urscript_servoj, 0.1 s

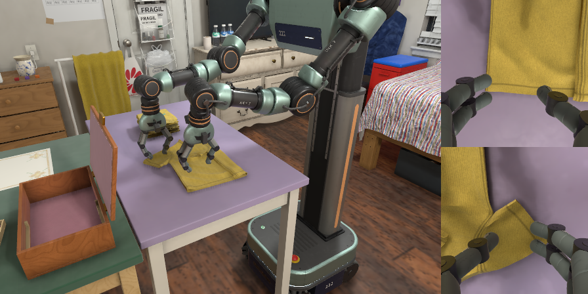R joints 46 -12 42 -6 -88 11, 631 -111 46, 0 4 -100, 100 -4 0, 35, tips 0 -27 146, 12 26 147, -12 25 147. L joints 30 -13 75 1 -105 5, 565 94 84, -1 -21 -98, -100 3 0, 51, tips 0 35 146, 12 -34 147, -12 -34 147. Torso joints 745. Base. Camera 894 855 563, -42 -78 -46, -87 49 -3
servoj([0.8051, -0.2083, 0.7334, -0.1100, -1.5376, 0.1940]) # right
rq_move(183) # right
set_thumb([0.000, -0.027, 0.146]) # right
set_index([0.012, 0.026, 0.147]) # right
set_middle([-0.012, 0.025, 0.147]) # right
servoj([0.5231, -0.2240, 1.3142, 0.0151, -1.8278, 0.0837]) # left
rq_move(151) # left
set_thumb([0.000, 0.035, 0.146]) # left
set_index([0.012, -0.034, 0.147]) # left
set_middle([-0.012, -0.034, 0.147]) # left
set_torso([0.745])
set_base([0.000, 0.000, 0.0000])

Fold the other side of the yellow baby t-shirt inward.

servoj([0.8096, -0.2052, 0.7190, -0.1074, -1.5273, 0.1937]) # right
rq_move(182) # right
set_middle([-0.012, 0.026, 0.147]) # right
servoj([0.5233, -0.2235, 1.3125, 0.0152, -1.8266, 0.0837]) # left
rq_move(150) # left
set_thumb([0.000, 0.034, 0.146]) # left
set_base([0.000, 0.000, 0.0002])
